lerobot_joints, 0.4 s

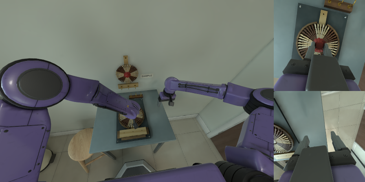R joints 108 56 58 106 -60 -85 71, 491 -263 893, 0 0 -100, 1 -100 0, 77. L joints 132 -10 40 110 -81 -41 125, 466 -13 880, 45 0 -89, 1 -100 0, 31. Torso joints 746. Base. Camera 129 -11 1461, 67 -9 -73, -13 -99 0
{"right_j1.pos": 108.2, "right_j2.pos": 56.0, "right_j3.pos": 58.4, "right_j4.pos": 105.9, "right_j5.pos": -60.0, "right_j6.pos": -85.1, "right_j7.pos": 70.6, "right_grip.pos": 82, "left_j1.pos": 132.1, "left_j2.pos": -10.4, "left_j3.pos": 39.7, "left_j4.pos": 109.8, "left_j5.pos": -81.1, "left_j6.pos": -41.4, "left_j7.pos": 125.5, "left_grip.pos": 33, "t1.pos": 745.7, "forward.pos": 0.0, "left.pos": 0.0, "turn_left.pos": 0.0}

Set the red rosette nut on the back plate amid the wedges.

{"right_j1.pos": 108.2, "right_j2.pos": 56.0, "right_j3.pos": 58.4, "right_j4.pos": 105.9, "right_j5.pos": -60.0, "right_j6.pos": -85.1, "right_j7.pos": 70.6, "right_grip.pos": 82, "left_j1.pos": 130.8, "left_j2.pos": -12.0, "left_j3.pos": 38.6, "left_j4.pos": 109.2, "left_j5.pos": -83.5, "left_j6.pos": -40.5, "left_j7.pos": 127.8, "left_grip.pos": 22, "t1.pos": 745.6, "forward.pos": -0.1, "left.pos": 0.0, "turn_left.pos": 0.0}
